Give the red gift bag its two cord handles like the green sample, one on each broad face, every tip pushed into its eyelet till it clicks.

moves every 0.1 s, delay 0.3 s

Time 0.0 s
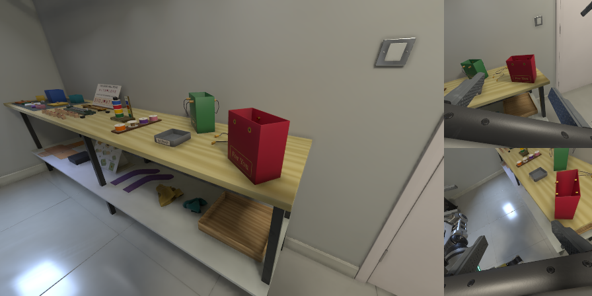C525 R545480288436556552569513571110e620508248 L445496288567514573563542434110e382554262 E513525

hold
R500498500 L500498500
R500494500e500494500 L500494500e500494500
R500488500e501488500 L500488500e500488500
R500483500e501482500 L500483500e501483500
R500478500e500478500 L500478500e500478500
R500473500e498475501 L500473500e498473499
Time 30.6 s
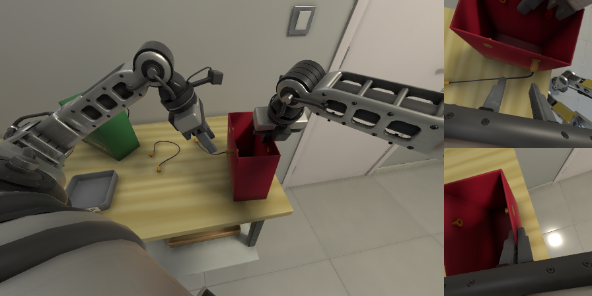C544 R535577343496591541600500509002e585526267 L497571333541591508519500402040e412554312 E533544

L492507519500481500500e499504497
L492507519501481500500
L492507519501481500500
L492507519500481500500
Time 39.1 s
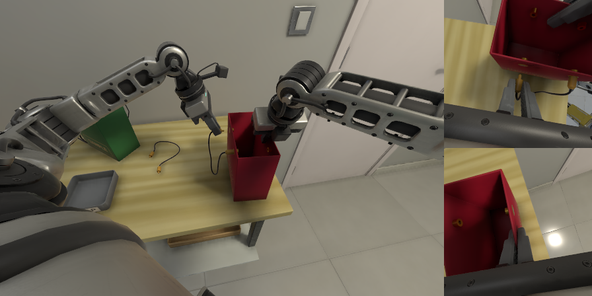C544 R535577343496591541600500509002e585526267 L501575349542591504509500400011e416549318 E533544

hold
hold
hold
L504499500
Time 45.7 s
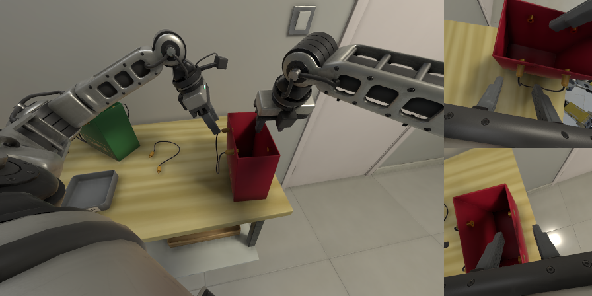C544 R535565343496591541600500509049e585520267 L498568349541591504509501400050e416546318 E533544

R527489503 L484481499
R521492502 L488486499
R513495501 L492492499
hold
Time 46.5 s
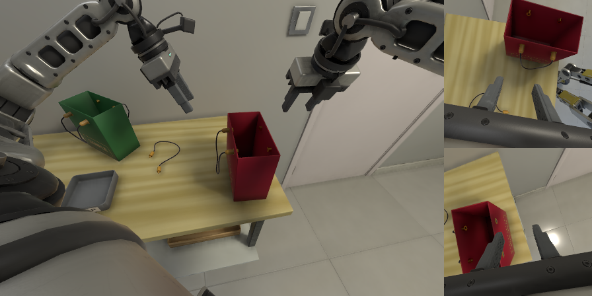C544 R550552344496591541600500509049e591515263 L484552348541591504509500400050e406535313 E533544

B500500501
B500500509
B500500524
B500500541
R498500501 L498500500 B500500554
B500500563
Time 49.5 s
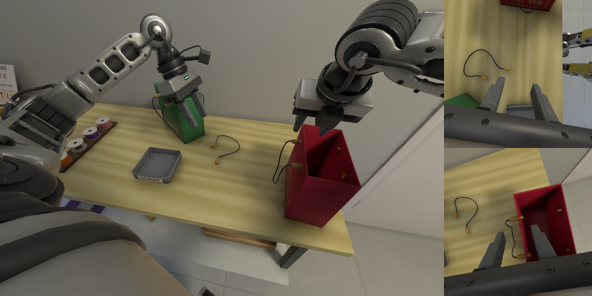C544 R554558329511591539596500473044e599514257 L488567350535592483457500410045e416546319 E533544

L504515502501518501500e511499507
R500500500 L504515502501518501500e512500507
L504515502501518501500e512499507
L505515502501519501500e512498507
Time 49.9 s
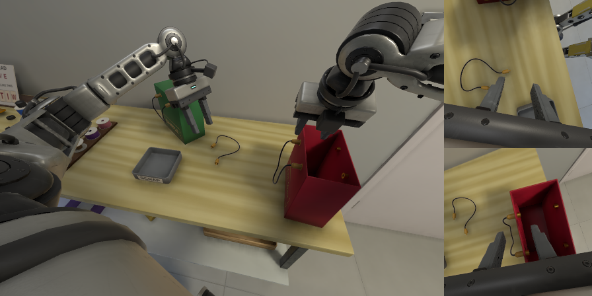C544 R554559327512591539596500471044e600514256 L490574351528593475434500425045e422547322 E533544

L505514503501519501500e513500506
L505514503501518500500e512498506
L504515502501518500500e511499505
L504515502502518500500e512501505
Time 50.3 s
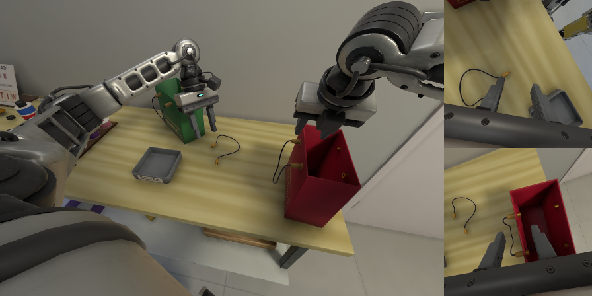C544 R554559327512591539596500471044e600514256 L492580352519593470416500446045e427546325 E533544

L504515502502518500500e513502505
L505515503501518500500e512498505
L505515502501519501500e513498505
L504514502502519500500
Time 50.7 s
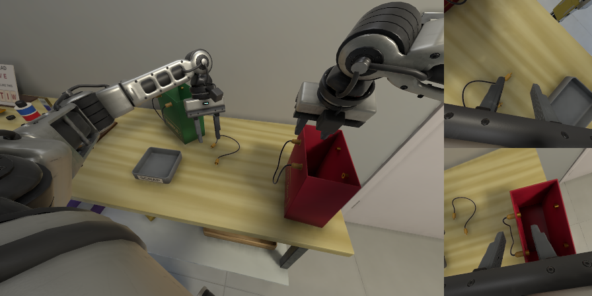C544 R554559327512591539596500471044e600514256 L494587353510594467404500472045e432546328 E533544

L504515502501518500500
L504514503501515500500
L505514503501512500500
L504514502501508500500
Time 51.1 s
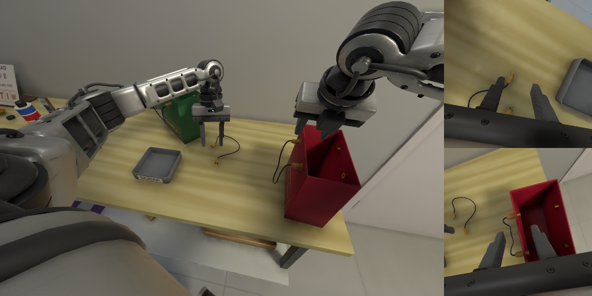C544 R554559327512591539596500471044e600514256 L496593354500595468400500500045e437546330 E533544

L504513501500505500500
L502508501
hold
L500500500
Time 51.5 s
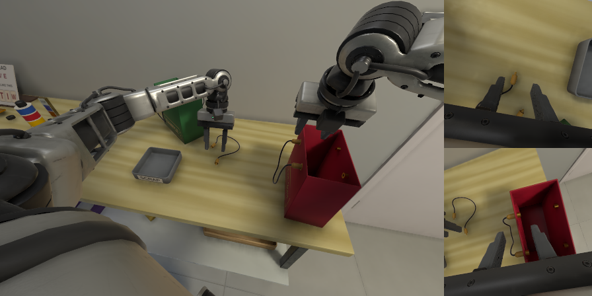C544 R554559327512591539596500471044e600514256 L498599355494595469402500518045e442548330 E533544

hold
R500502500500500500485 L500501500501500500481
R500510500 L500506500501501500500
R499520500 L501513499500502500500
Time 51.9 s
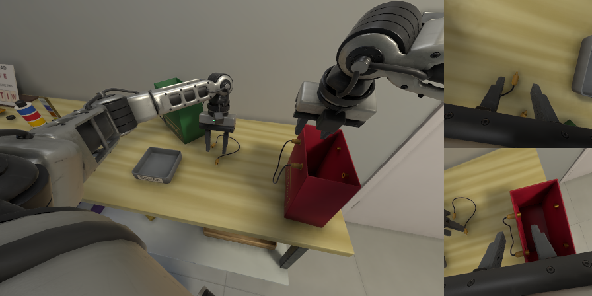C544 R554559327512591539596500471044e600514256 L498601355494595469402500520045e443549330 E533544

R499528500 L502519499500502500500
R499531500500499500500 L501521499500502500500
R500527500 L500518500500502500500
R500522500 L500514500
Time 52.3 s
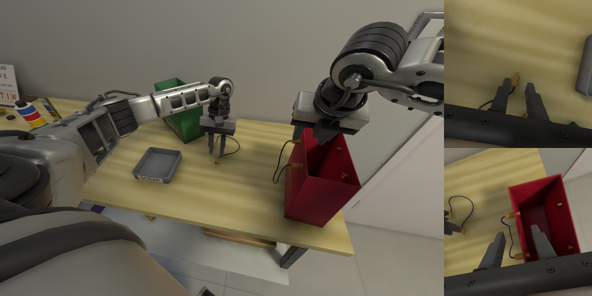C544 R554565327512591539596500471044e600517256 L499605355493595470402500522026e443550330 E533544

R500515500 L501510500
R500510500 L500507500
R500505500
L500501500
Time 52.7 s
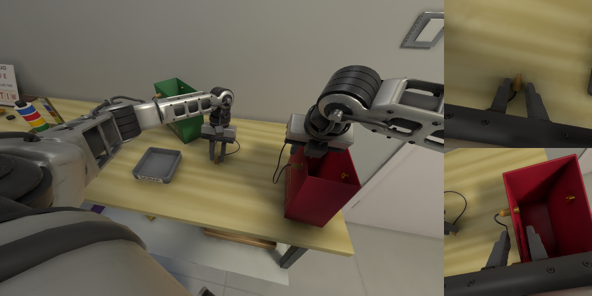C544 R554576327512591539596500472029e600523257 L499612355492595470403500524026e445553329 E533544

hold
hold
R500500500500500500470 L500501500500500500474
hold
hold
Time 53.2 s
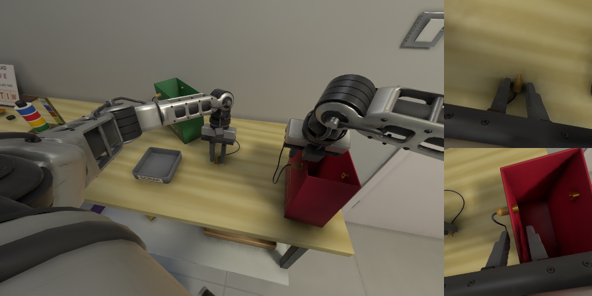C544 R554578327512591539596500472029e600524257 L499614355492595470403500524026e445553329 E533544

hold
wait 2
R500496500500499500500 L500499500
R499491499500496500500 L500495500
R499489497500493500500 L500491499
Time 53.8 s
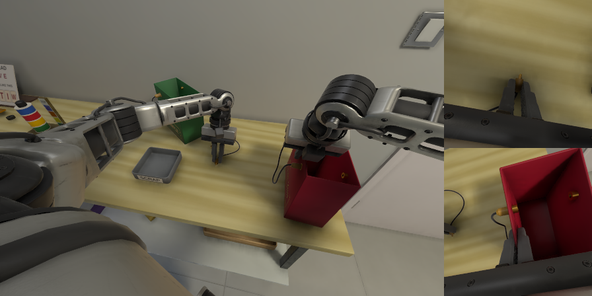C544 R554578327512591539596500472002e600524257 L499613355493595470403500524011e445553329 E533544

R498494495500490500500 L501490499
R497497494500486500500 L501491499500499500500
R497499492500483499500 L502492499500498500500
R497499491500482499500 L502492498500497500500
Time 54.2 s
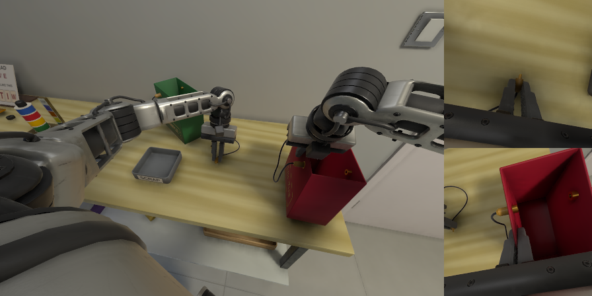C544 R554575326508591540598500479002e602523256 L499611355492595470403500524011e445553329 E533544

R498499491499481500500 L502493498500497500500
R498499491499481500500 L502494498500497500500
R499500491500481500500 L502494498500496500500
R500500491500481500500 L501494498500496500500
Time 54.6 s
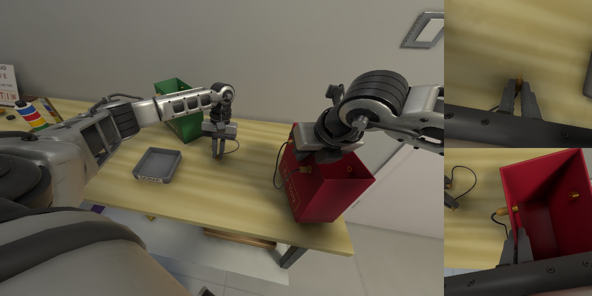C544 R552574323498591541600500505002e606524252 L500608354493595470402500521011e444552330 E533544

R500500491500481499500 L501495498500496500500
R500499491500482499500 L502495498500496500500
R501499491500482500500 L502494498499496500500
R502499491500481500500 L503492497500496500500
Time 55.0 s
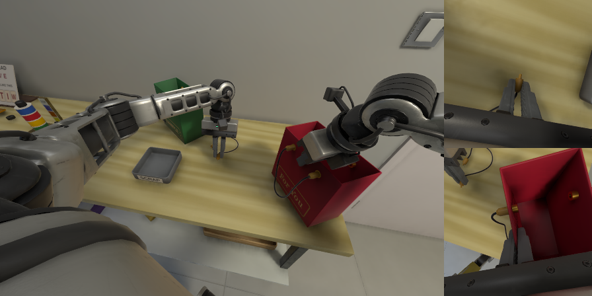C544 R552574319486591538594500533002e610525247 L501605353495595470401500515011e443551330 E533544

R503500492500481500500e506501492 L503489497500495500500
R503500493501481500500e505501493 L503487497500495499500
R504500493501481499500 L503487497500495499500
R504499493500481499500 L503488496500494500500
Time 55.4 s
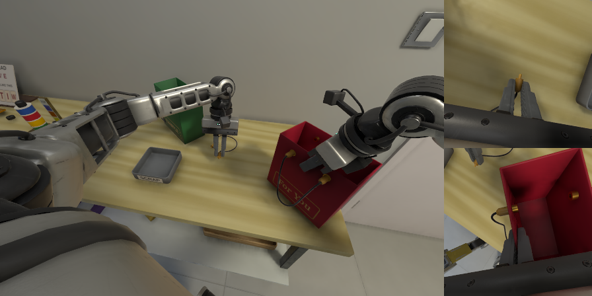C544 R552574315476591533581500558002e613527243 L502602352497595470400500509011e443550330 E533544

R504499493500481500500 L504489496500493500500
R504500493500481500500 L504491496500493500500
R505499494500481500500 L504492496499492500500
R505499495501481499500 L504493495499492500500
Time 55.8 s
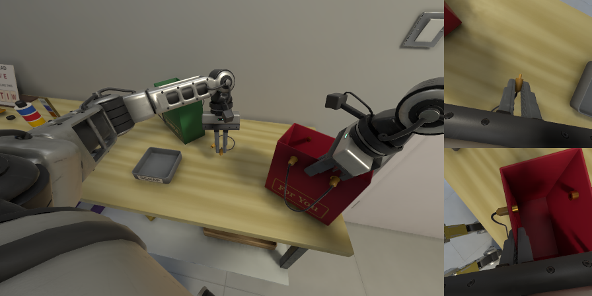C544 R554574312468591525561500579002e614528241 L503597351500595470400500500011e442549330 E533544

R505500495501481499500 L504493495500492500500
R506499495500481500500 L504494495500492500500
R506499496500481500500 L504494495500492500500
R506500496500481500500 L504494496500492500500
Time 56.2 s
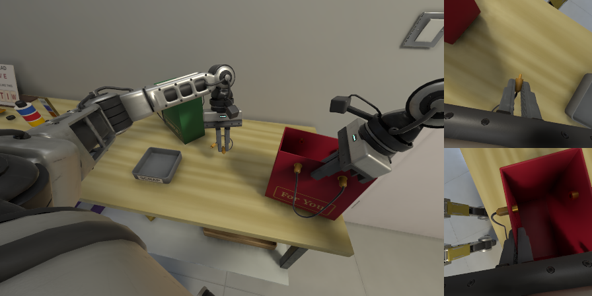C544 R556575310462591515536500593002e615530240 L505593349504595469401500488011e441548330 E533544

R506500497500481500500 L505494496500491500500
R507499498501482500500 L505494495500491500500
R507499498501482500500 L504494495500492500500
R507499499501481499500 L504494495500492500500
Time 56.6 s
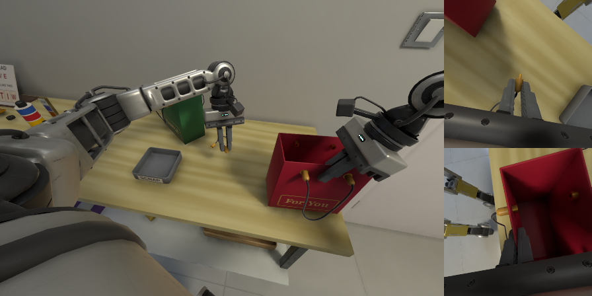C544 R559575308459591503508501600002e614531242 L507591347507595470403500476011e440548330 E533544

R506500500500481499500 L504495496500492500500
R506499500500481500500 L504495496500492500500
R507499500501481500500 L505495495500492500500
R507499501501481500500 L505494495500492500500
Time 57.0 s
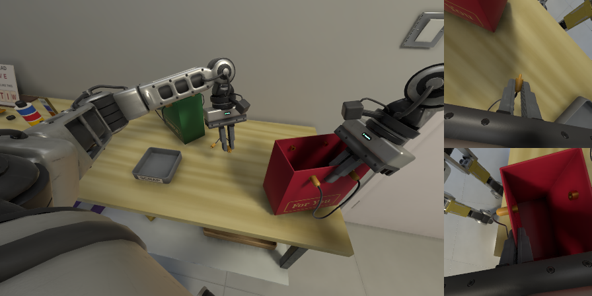C544 R562575307460591492480500598002e611531245 L509588345511595471407500464011e439547330 E533544

R506500502500481500500 L504494495500491500500
R506500503500481500500 L504494495500491499500
R506500503501481500500 L505495495500492499500
R505499503501482500500 L505495495499492500500
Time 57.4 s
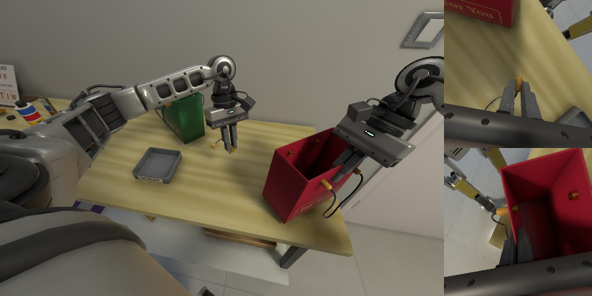C544 R565574307464591480453500588002e608531249 L511586343514595473412500453011e438547330 E533544

R505499503500482500500e488492513 L505495495499492500500
R505500504500481500500e487488513 L504494495500492500500
R504499505501481500500e486488512 L504494495500492500500e499498500
R504499505501481500500e486488512 L505495495500492500500
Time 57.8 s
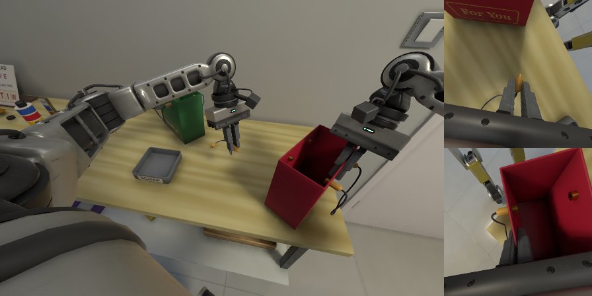C544 R567574309471591471430500571002e603530255 L513583341518595475419500442011e437547329 E533544

R504500505500481500500e485491511 L505496495500492500500
R503499506500481500500e484494511 L504495495500491500500
R502500506501481500500e485497511 L504495495500491500500
R502499506501482500500e486496509 L506493494500489500500
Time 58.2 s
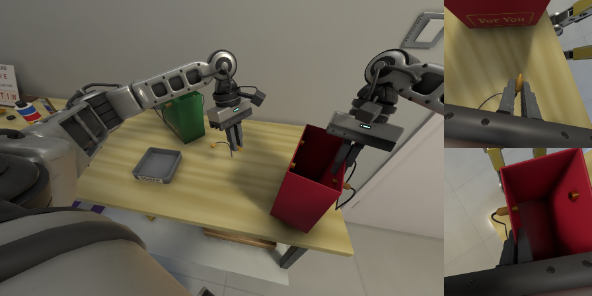C544 R569575311480591464412500548002e597526260 L515581339521595477427500432011e437547329 E533544

R502499505500485501500 L509490491500485500500
R501501504500488501500 L510488489500482500500
R500505503500492500500 L511488488500481500500
R500507502500495500500 L511489486500482499500
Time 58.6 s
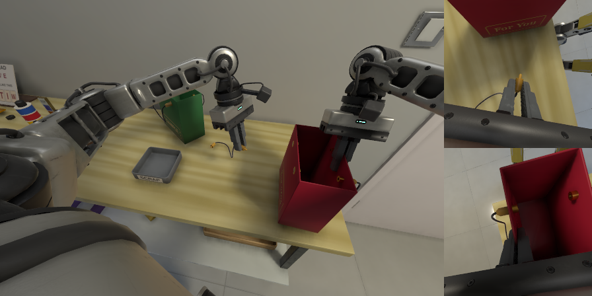C544 R570574313491591460403500522002e590523264 L517578336524595481438500421011e437546329 E533544

R500506501 L510490485500483499500
R500504500 L510493482500485500500
L510497479500487500500
L510500478500489500500
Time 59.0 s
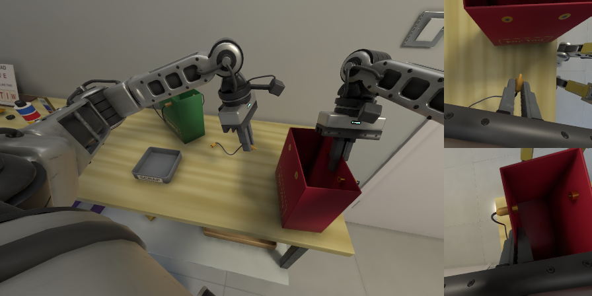C544 R570576314495591459401500511002e587523266 L522573330529595489462501407011e438545330 E533544

L511501478499491500500
L510501480499492500500
L508500484500493500500
L506501485500496500500
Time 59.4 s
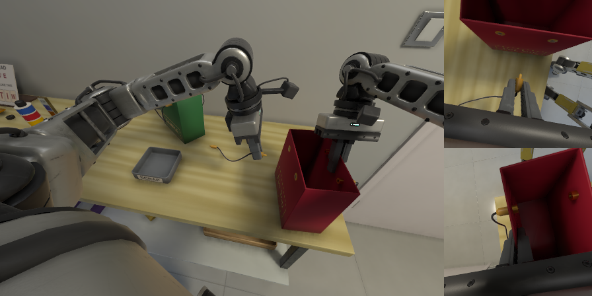C544 R570577314495591459401500512002e587524266 L526572321531595494480501402011e442545331 E533544

L505505484
L505507484
L506506487500500500500
L505504491
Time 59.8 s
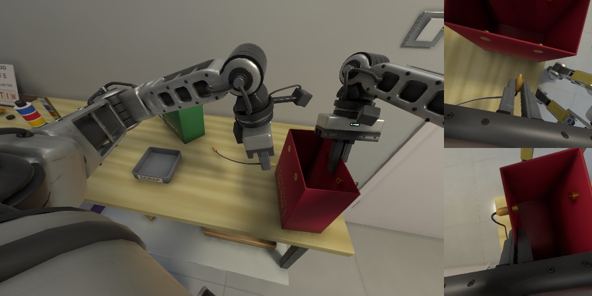C544 R570577314495591459401500512002e587524266 L530572314531595497488500401011e447546332 E533544

L503502496
L501500499
hold
hold
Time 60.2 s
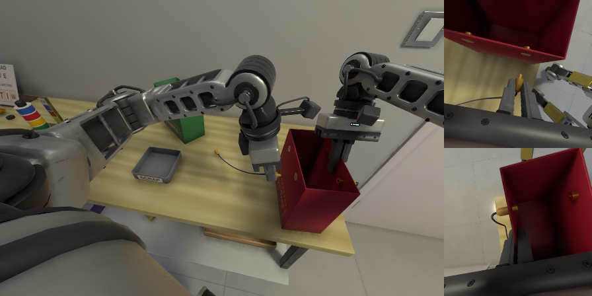C544 R570577314495591459401500512002e587524266 L532575309531595496488500401011e450548332 E533544

hold
hold
hold
hold
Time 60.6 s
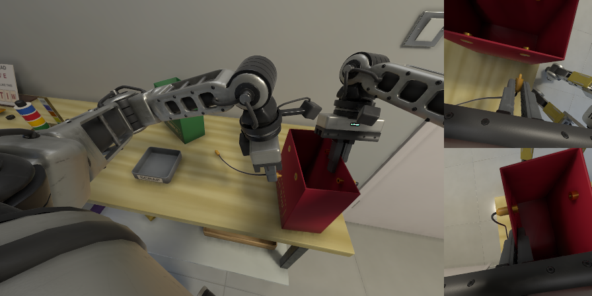C544 R570577314495591459401500512002e587524266 L532575309531595496488500401011e451548332 E533544

hold
hold
L509499499
L517499498
L516499498
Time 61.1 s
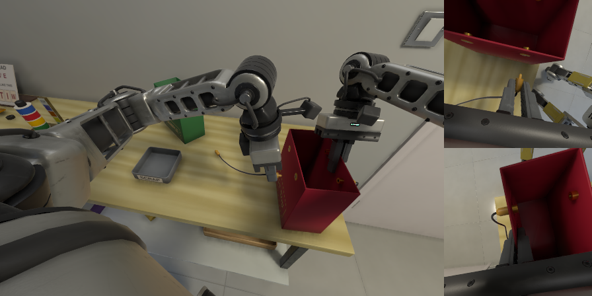C544 R570577314495591459401500512002e587524266 L532575309531595496488500401011e451548332 E533544

L511499498
L507499499
L506500499
R498500500500501501500 L505500500
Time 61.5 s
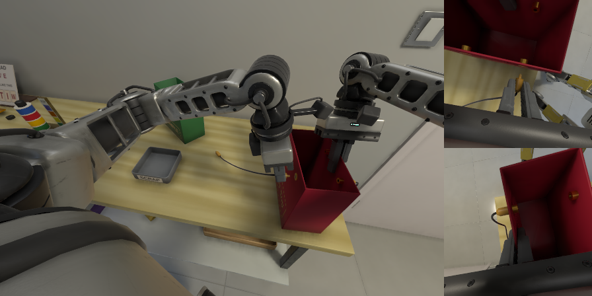C544 R570577314495591459401500512002e587524266 L537574309531595496488500401011e456548332 E533544

R496500500500502501500 L505500499500500499500
R493499501500503501500 L508499499500500498500
R489499502500505502500 L511499498500500496500
R485499502500506503500 L514499498499500495500
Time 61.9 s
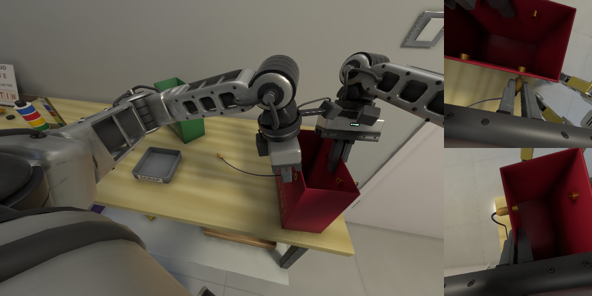C544 R570577314495591459401500512002e587524266 L540574308531595496488500401011e459548332 E533544

R481500502501507504500 L517499497499500494500
R478500503501507504500 L519499497
R477499502500506505500 L520499497
R477500502 L518499498
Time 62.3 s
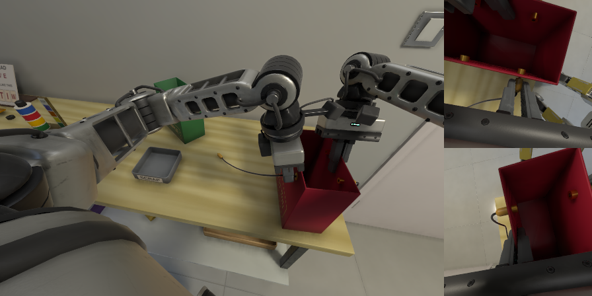C544 R571577314495591459401501514003e587524266 L541574308530595497488500401011e461548332 E533544

L517499498
R482499501500501506500 L512499499500500494500
R489499500500498505500 L506499500500501495500
R495499499500497504500 L502499501500501497500
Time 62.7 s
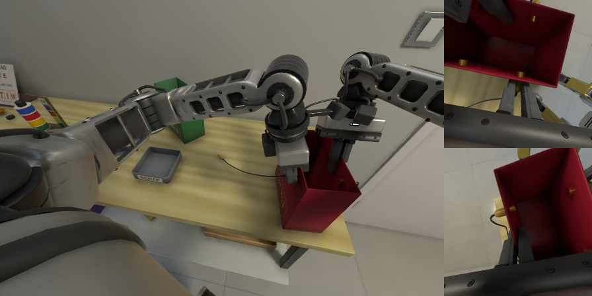C544 R571577315495591459402503518004e587524266 L542574308530595496489500401011e463548332 E533544

R500500499500497502500 L498500500500500499500
R502500499500497501500 L497500500501500500500
R503500500 L497500501
R503500500500499500500 L498500501
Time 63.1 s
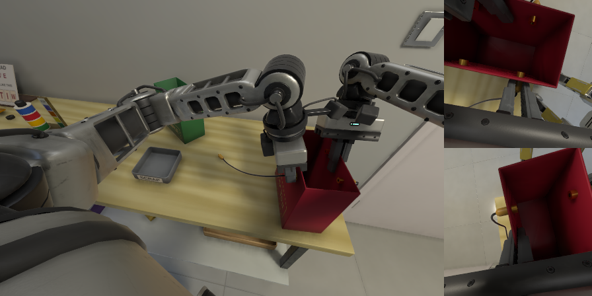C544 R570577314495591459401501513003e587524266 L542574308530595496488500401011e462548332 E533544

R502500499500500500500 L499500500
R501500499 L499500500
hold
hold
